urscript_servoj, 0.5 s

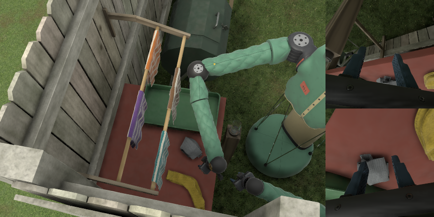R joints 89 19 -103 96 -107 97 -32, 780 5 89, 15 -38 -91, 94 35 1, 43. L joints 25 38 -29 120 67 -93 -32, 650 155 54, 7 -48 -87, 99 15 0, 49. Torso joints 731. Base. Camera 1053 346 1820, -12 -40 -91, -89 45 -8
servoj([1.5509, 0.3300, -1.7985, 1.6686, -1.8602, 1.6851, -0.5645]) # right
rq_move(156) # right
servoj([0.4373, 0.6561, -0.4995, 2.1013, 1.1634, -1.6150, -0.5586]) # left
rq_move(142) # left
set_torso([0.731])
set_base([0.000, 0.000, 0.0000])

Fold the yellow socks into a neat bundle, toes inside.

servoj([1.4940, 0.2527, -1.6875, 1.4695, -1.7557, 1.6046, -0.5464]) # right
rq_move(163) # right
servoj([0.4376, 0.6558, -0.5002, 2.1035, 1.1623, -1.6157, -0.5567]) # left
set_base([0.000, 0.000, -0.0001])
